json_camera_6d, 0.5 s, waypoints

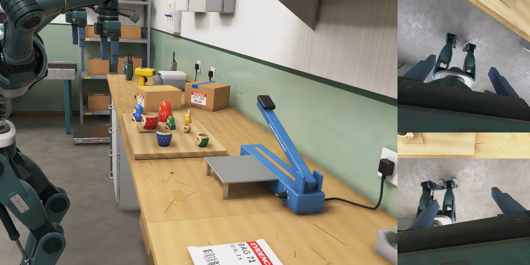R -295 -244 1294, -5 96 28, 47 27 -84, 110. L -480 -359 1567, -5 96 28, 47 27 -84, 110. Base. Camera 1373, 5 -96 -28
{"right": {"position": [-0.295, -0.244, 1.294], "rotation": [0.879, -0.091, 0.468, 0.474, 0.274, -0.837], "gripper": 0.110}, "left": {"position": [-0.480, -0.359, 1.567], "rotation": [0.878, -0.090, 0.469, 0.475, 0.272, -0.837], "gripper": 0.110}, "base": [0.000, 0.000, 0.000]}

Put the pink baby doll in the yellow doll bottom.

{"right": {"position": [-0.294, -0.243, 1.294], "rotation": [0.879, -0.091, 0.468, 0.474, 0.275, -0.836], "gripper": 0.110}, "left": {"position": [-0.479, -0.358, 1.566], "rotation": [0.878, -0.090, 0.469, 0.475, 0.273, -0.837], "gripper": 0.110}, "base": [0.048, -0.060, -0.276]}
